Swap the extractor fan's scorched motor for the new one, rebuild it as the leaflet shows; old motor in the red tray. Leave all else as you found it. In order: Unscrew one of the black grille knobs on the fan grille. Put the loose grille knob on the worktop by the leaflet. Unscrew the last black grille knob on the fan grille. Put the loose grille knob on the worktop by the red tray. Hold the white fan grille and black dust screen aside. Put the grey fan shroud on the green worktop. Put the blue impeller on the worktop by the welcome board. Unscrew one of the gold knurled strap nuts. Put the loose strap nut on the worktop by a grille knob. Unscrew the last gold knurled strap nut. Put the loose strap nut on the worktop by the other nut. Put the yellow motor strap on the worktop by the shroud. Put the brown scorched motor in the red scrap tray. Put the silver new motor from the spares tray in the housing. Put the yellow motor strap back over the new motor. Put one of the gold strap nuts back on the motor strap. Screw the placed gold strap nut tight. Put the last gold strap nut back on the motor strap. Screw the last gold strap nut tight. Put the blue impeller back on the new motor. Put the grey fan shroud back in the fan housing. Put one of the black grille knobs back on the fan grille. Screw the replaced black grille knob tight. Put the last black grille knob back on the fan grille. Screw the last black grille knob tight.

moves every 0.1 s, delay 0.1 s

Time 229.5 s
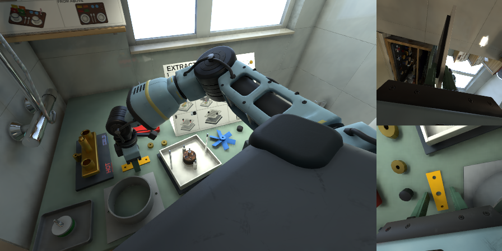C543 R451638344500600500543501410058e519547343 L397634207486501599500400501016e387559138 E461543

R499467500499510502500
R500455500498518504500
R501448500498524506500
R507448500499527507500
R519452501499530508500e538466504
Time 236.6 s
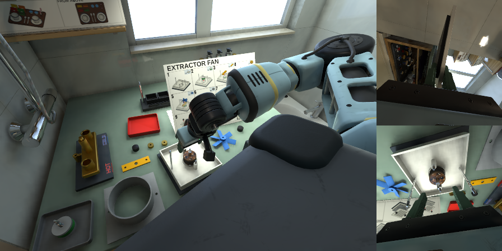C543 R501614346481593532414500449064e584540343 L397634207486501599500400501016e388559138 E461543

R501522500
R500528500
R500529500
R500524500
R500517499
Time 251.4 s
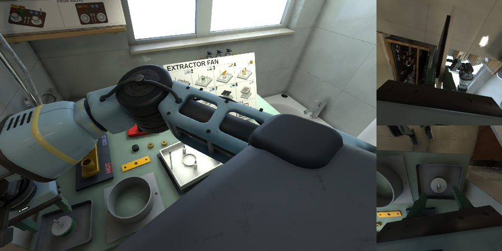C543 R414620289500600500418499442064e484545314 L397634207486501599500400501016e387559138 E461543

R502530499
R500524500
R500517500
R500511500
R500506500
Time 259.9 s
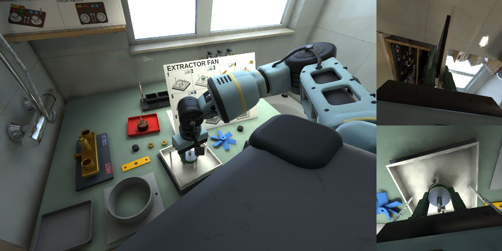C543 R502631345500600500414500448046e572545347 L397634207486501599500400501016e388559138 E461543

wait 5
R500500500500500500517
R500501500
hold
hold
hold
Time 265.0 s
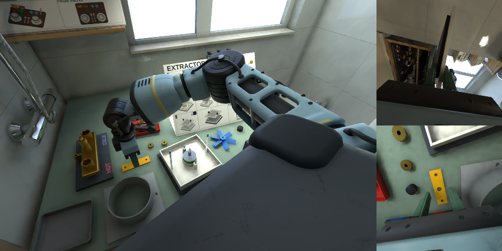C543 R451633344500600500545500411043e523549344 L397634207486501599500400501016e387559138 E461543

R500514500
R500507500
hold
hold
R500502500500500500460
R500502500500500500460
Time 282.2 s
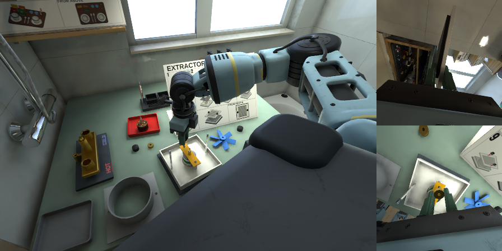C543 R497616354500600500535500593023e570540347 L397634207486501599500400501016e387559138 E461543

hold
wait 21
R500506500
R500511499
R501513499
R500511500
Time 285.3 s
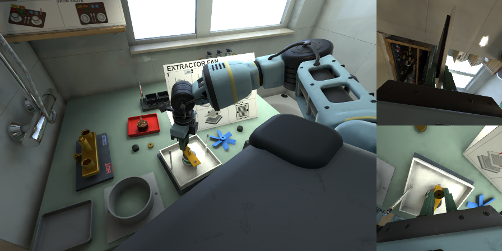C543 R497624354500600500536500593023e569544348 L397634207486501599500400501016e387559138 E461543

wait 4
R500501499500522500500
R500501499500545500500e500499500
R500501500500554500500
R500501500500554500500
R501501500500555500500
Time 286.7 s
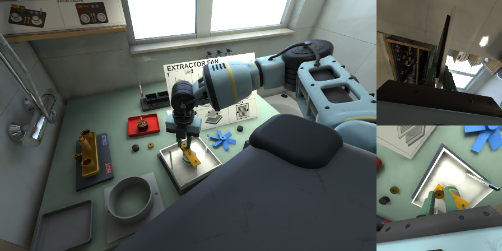C543 R497624354500600500595500468023e570544348 L397634207486501599500400501016e388559138 E461543

R501501500500555500500
R501501500500554500500
R501501500500554500500e500500500
R501500500500554500500
R501500499500554500500
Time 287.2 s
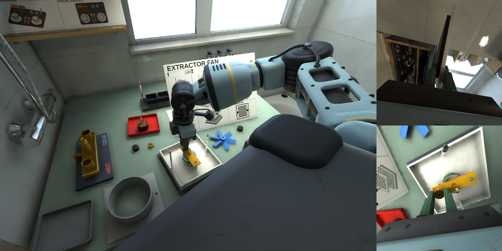C543 R496624354499600500524500403023e570544348 L397634207486501599500400501016e388559138 E461543

R501500499500554500500
R501500499499554500500e499499500
R501500499499554500500
R501500499500554499500
R501500499499555499500
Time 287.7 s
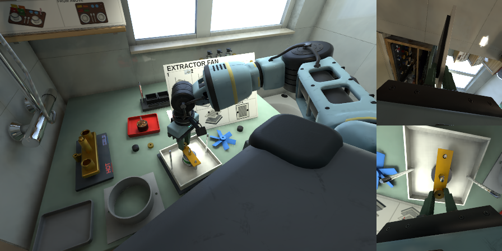C543 R497624354499600500431500428023e570545348 L397634207486501599500400500016e388559138 E461543

R501500499499554500500e500500500
R501500499500554500500
R501500499500555500500
R501500499500555500500e500500500
R501500499499554500500
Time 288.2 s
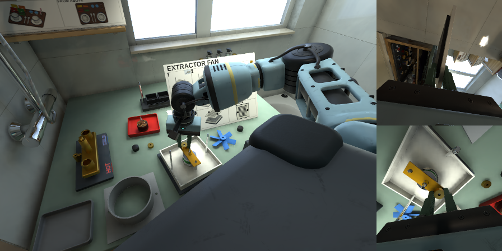C543 R497624354500600501402499521023e570546347 L397634207486501599500400501016e388559138 E461543

R501500499499550500500
R501500499500532500500
R500500499500512500500
hold
hold
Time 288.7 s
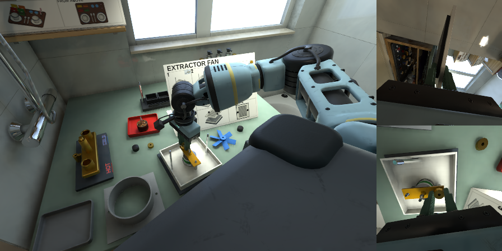C543 R497624354500600500437499578023e570546347 L397634207486501599500400501016e388559138 E461543

hold
hold
hold
hold
R500500499500500500513
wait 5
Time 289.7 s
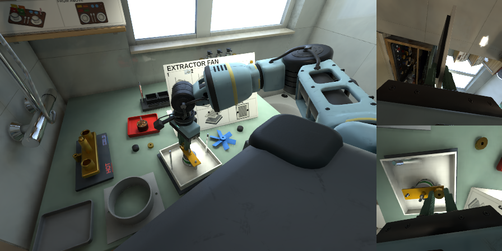C543 R497624354500600500438499578027e570546347 L397634207486501599500400501016e387559138 E461543

R500500500500492500500
R500500500500473500500e499497500
R500500500500455500500
R500499501500447500500
R501500500500446500500
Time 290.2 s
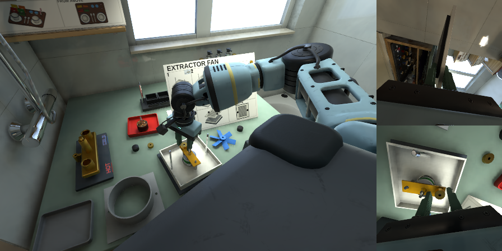C543 R497624353500600500414499550036e570546348 L397634207486500599500400500016e387559138 E461543

R500500500500446500500e499497500
R500500500500446500500
R499500500500445500500
R501501500500445500500
R500500500500446500500e499497500
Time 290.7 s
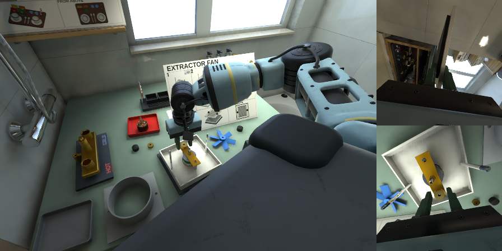C543 R497624354500600500411500454036e570545348 L397634207486501599500400501016e387559138 E461543

R500500500500446500500
R500500500500446500500
R500500500500446500500
R500500500500446500500e500498500
R500500500499446500500
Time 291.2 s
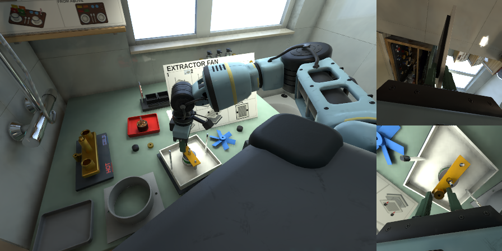C543 R496624354500600500492500400036e570545348 L397634207486501599500400501016e387559138 E461543

R500500500499446500500
R500500500500446500500e500498500
R500500500500446501500
R500499500500445501500
R501500500500446500500e500498500
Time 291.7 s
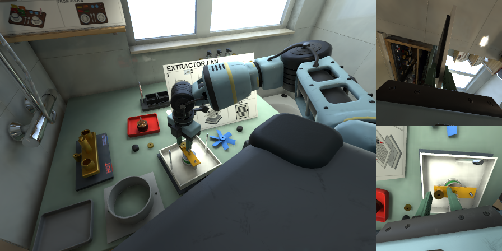C543 R496624354500600500580500439036e569544348 L396634207486501599500400500016e387559138 E461543

R500500500500446500500
R499500500500446500500
R500500500500446500500
R500500500500445500500e498497501
R500500500500446500500
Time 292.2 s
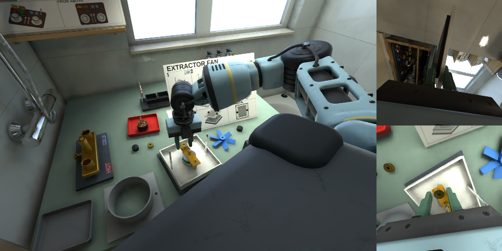C543 R496624354500600500594500535036e569545348 L397634207486501599500400501016e387559138 E461543

R500500500500446500500
R500499500500452500500
R500500500500472500500
hold
hold
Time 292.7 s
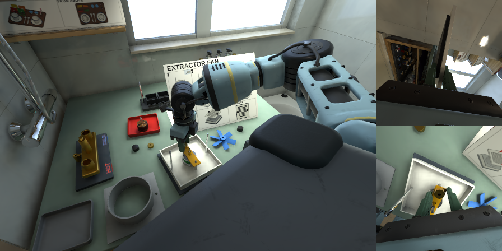C543 R497624353500600500536500593036e569544348 L397634207486501599500400500016e387559138 E461543

R501501500500500500464
hold
R500500500
hold
R500500500500507500500
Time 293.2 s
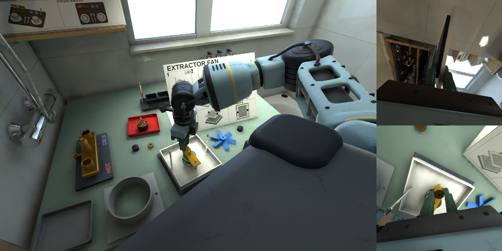C543 R497624354500600500536500593023e569544348 L397634207486501599500400501016e387559138 E461543

R500500500500527500500e500497500
R500500500500545500500
R500500500500553500500
R500500500500554500500
R500500500500554500500e500499500
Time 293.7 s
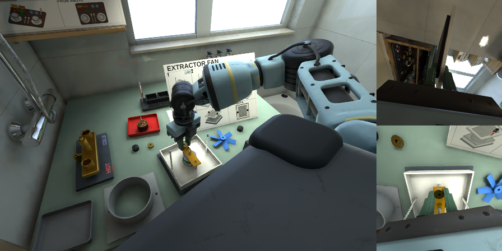C543 R497624353500600500580500560023e570544348 L397634207486501599500400501016e388559138 E461543

R500500500500554500500
R500500500500554500500
R501500500500554500500
R501500500500554500500e500499500
R501500500500554500500
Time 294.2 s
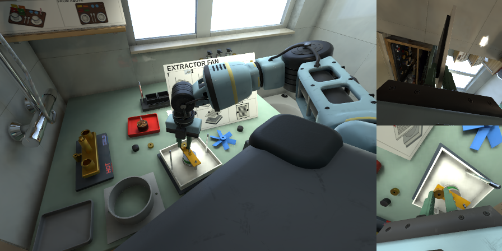C543 R497624353500600500593500464023e570545348 L397634207486501599500400501016e388559138 E461543

R501500500500554499500
R501499500500554499500
R502499500500554500500e500499499
R502499500500554500500
R502499500500555499500
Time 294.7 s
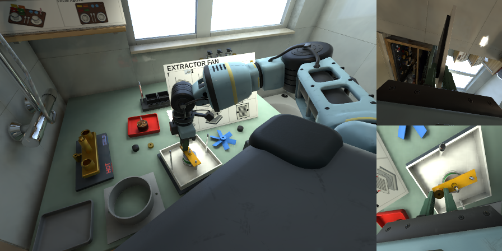C543 R496624354499600500521500402023e570545348 L397634207486501599500400500016e388559138 E461543

R502499499500554499500e500500500
R502499499500554500500
R502499499499554499500
R502499499499555499500e500499500
R502499498500555500500
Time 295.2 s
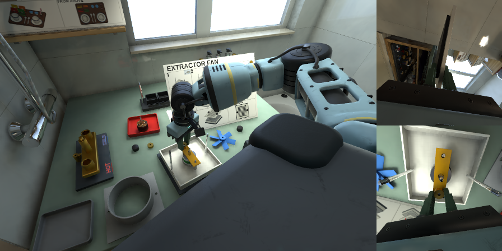C543 R496624354499600500428500431023e570546348 L397634207486501599500400501016e387559138 E461543

R501499498500555500500
R501499498499554500500e501500500
R501499498499553500500
R501499498499554500500
R501499498499554500500e500499500
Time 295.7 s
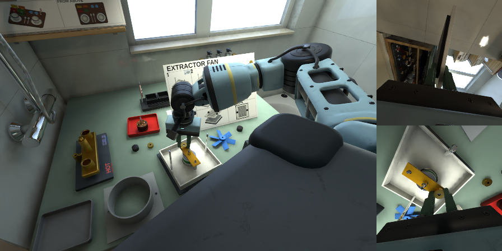C543 R496624354499600501403499524023e570546348 L397634207486501599500400501016e387559138 E461543

R500499498499547500500
R500499498499527500500
R500499499499509500500
hold
hold
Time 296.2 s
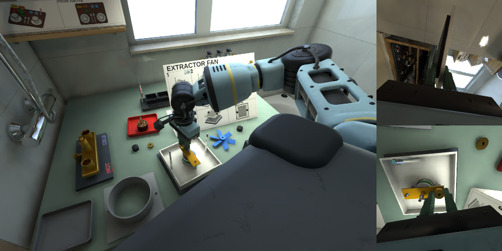C543 R497624354500600500437499578023e570546348 L397634207486501599500400501016e387559138 E461543

hold
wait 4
R500499499500500500513
hold
hold
hold
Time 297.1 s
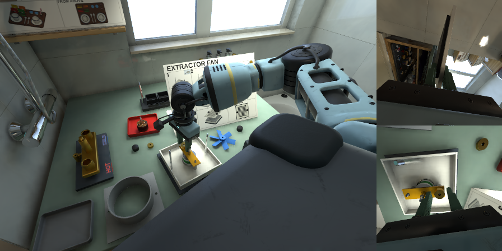C543 R496624354500600500437499578036e570546348 L397634207486501599500400501016e387559138 E461543

R500500500500498500500
R500500500500480500500
R500500500500459500500
R500500500500448500500
R500500500500447500500e499497500
R501500500500446500500
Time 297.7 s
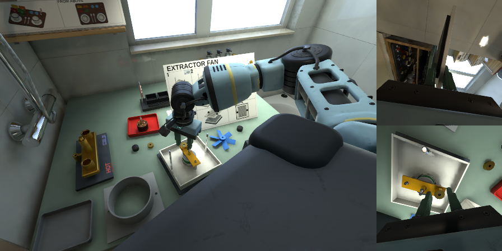C543 R496624354500600500408500538036e570546348 L397634207486501599500400501016e387559138 E461543

R500500500500445500500
R500501500500445500500
R500500500500446500500e499497501
R500499500500446500500
R500500500500446500500
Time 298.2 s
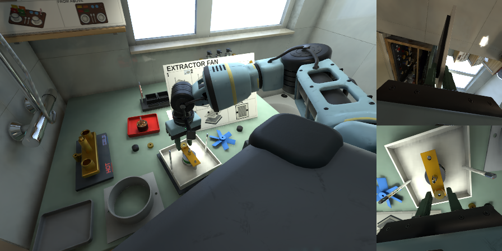C543 R497624354500600500418500442036e570545348 L397634207486501599500400501016e387559138 E461543

R500499500500446501500
R501500500500446500500e500497500
R500500500500446500500
R499500500500446500500
R500500500500446500500
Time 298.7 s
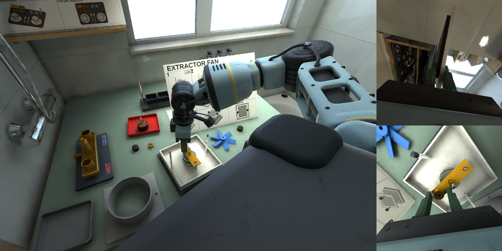C543 R497624353500600500505500400036e570544348 L397634207486501599500400501016e387559138 E461543

R501500500500446500500e500497500
R501500500500446500500
R500500500500446500500
R500500500500446500500
R500500500500446500500e499498500
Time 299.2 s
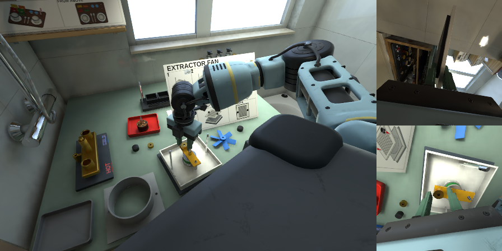C543 R497624353500600500587500451036e570544348 L397634207486501599500400501016e388559138 E461543

R500500500500446500500
R500500500500446500500
R500501500499447500500
R500500500500446500500e498497500
R500500500500446500500
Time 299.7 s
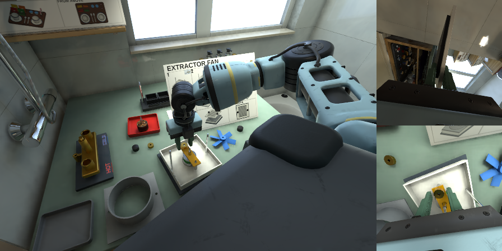C543 R497624353500600500588500547036e570544348 L397634207486501599500400501016e387559138 E461543

R500499500500447500500
R500500500500466500500
R500500500500487500500
hold
R500500500500500500464
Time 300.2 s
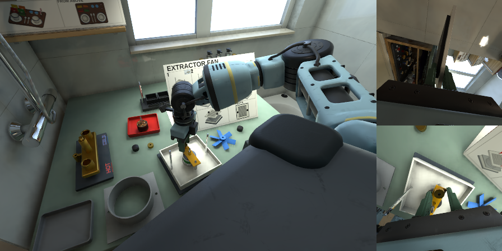C543 R497624354500600500536500593036e569544348 L397634207486501599500400501016e387559138 E461543

hold
hold
hold
R500500500500503500500
R500500500500521500500
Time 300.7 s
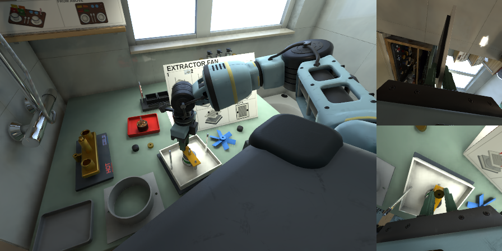C543 R497624354500600500536500593023e569544348 L397634207486501599500400501016e387559138 E461543

R500500500500541500500e499498500
R500500500500551500500
R500500500500554500500
R500500500500554500500
R500500500500555500500e500499500
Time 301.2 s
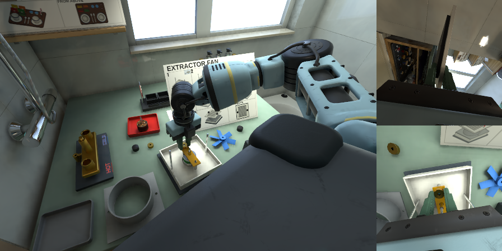C543 R497624354500600500587500548023e569544348 L397634207486501599500400501016e387559138 E461543

R500500500500554500500
R501500500500554500500
R501500500500554500500
R501500500500554500500e500499500
R501500500500554500500
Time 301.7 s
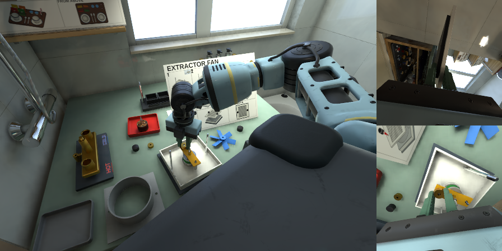C543 R496624354500600500588501452023e570545348 L397634207486501599500400501016e388559138 E461543

R501500500500554500500
R502500500500555500500
R502500500500554500500e500499500
R502500500499554499500
R502500499499555499500
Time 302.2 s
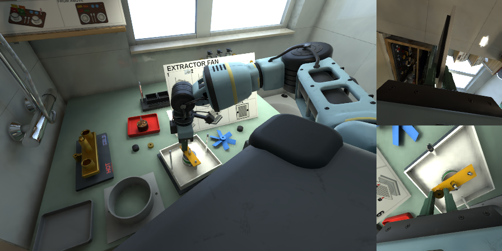C543 R496624354499600500506501400023e570545348 L397634207486501599500400501016e388559138 E461543

R502500499500554500500
R502500499500554500500e500499500
R502500499499554499500
R502499498499554499500
R502499498499554499500
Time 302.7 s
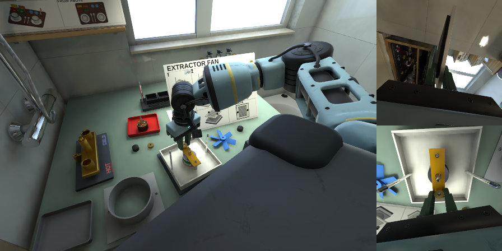C543 R497624354499600501419500442023e570545348 L397634207486501599500400501016e388559138 E461543

R501499498499555500500e500499500
R501499498500554500500
R501499498500554500500
R501499498499554500500
R500499498499552500500e500499500
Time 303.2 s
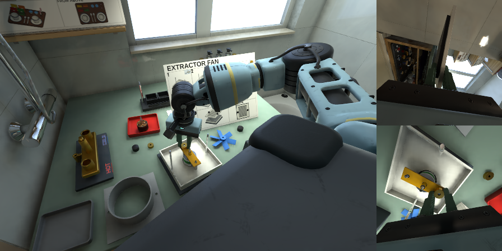C543 R497624354500600501407499537023e570546347 L397634207486501599500400501016e388559137 E461543

R500499498499534500500
R500499498499513500500
hold
hold
hold
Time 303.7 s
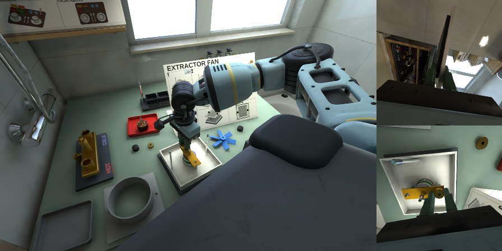C543 R497624354500600500438499578023e570546347 L397634207486501599500400501016e388559137 E461543

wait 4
R500499499499499500513
hold
hold
R500500499500500500500
R500500500500497500500
R500500500500478500500
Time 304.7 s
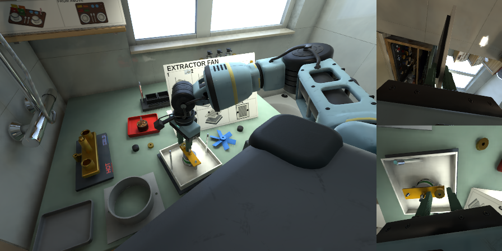C543 R497624353500600500437500578036e570545347 L397634207486501599500400501016e388559138 E461543

R500500500500457500500
R500500500500448500500e499498500
R500500500500446500500
R500500500500445500500
R501501500500446500500e500498500
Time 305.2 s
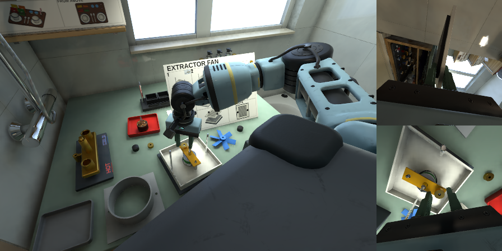C543 R497624354500600500401500517036e570545348 L397634207486500599500400500016e387559138 E461543

R500500500500447501500
R500499500500446501500
R500500500500445500500
R500500500500446500500e498497500
R500500500500447500500
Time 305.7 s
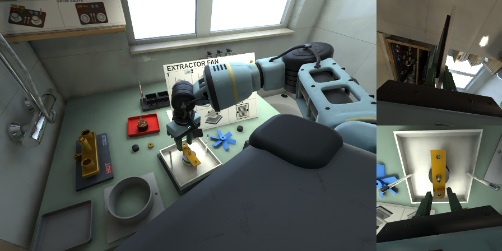C543 R497624354500600500434500425036e570545348 L397634207486501599500400501016e387559138 E461543

R500499500500446500500
R500501500500446500500
R500500500500446500500e500498500
R500500500500446500500
R500499500500446501500
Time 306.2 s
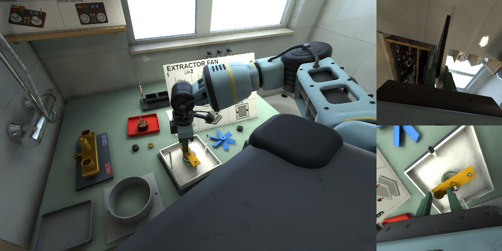C543 R497624354500600500527500404036e569545348 L397634207486501599500400501016e387559138 E461543

R500500500500446500500e500498500
R500500500500446500500
R500500500500445500500
R500500500500446500500
R500500500500447500500e499497500
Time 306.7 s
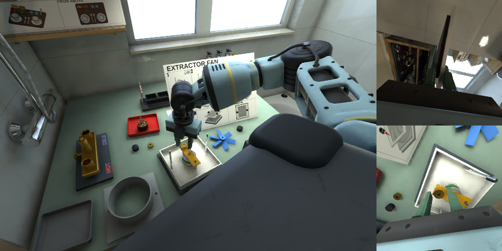C543 R497624354500600500596500472036e569544348 L397634207486501599500400501016e387559138 E461543

R500500500500446500500
R500500500500446500500
R500500500500446500500
R500500500500446500500e499498501
R500500500500449500500
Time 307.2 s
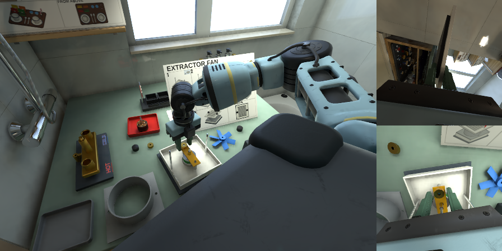C543 R496624354500600500575500566036e569544348 L396634207486501599500400501016e387559138 E461543

R500500500500468500500
hold
hold
R500500500500500500464
R500500500
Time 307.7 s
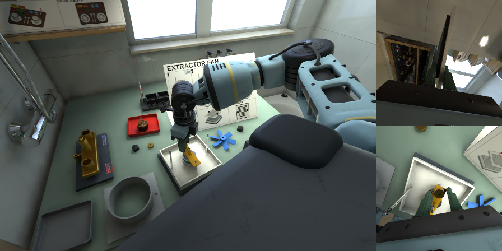C543 R497624353500600500536500593036e570543348 L397634207486501599500400500016e387559138 E461543

hold
hold
R500500500500504500500
R500500500500523500500
R500500500500543500500e499499500
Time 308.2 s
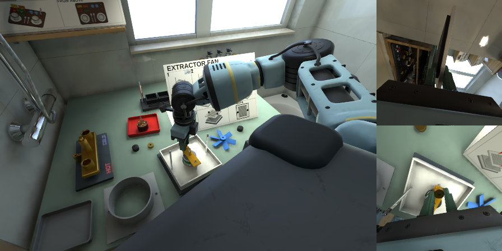C543 R497624353500600500538500593023e570543348 L397634207486501599500400501016e387559138 E461543

R500500500500552500500
R500500500500553500500
R500500500500554500500
R500500500500554500500e500499500
R501500500500554500500
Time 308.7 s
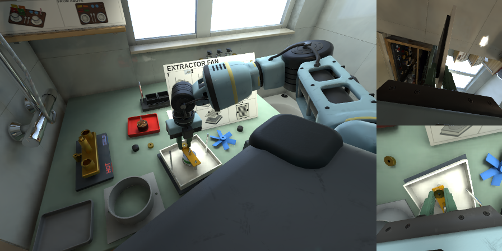C543 R497624353500600500596500528023e570544348 L397634207486501599500400501016e387559138 E461543

R501500500500554500500
R501500500500555500500e500500500
R501500500500554500500
R501500500500555500500
R501500500500554500500e501500500
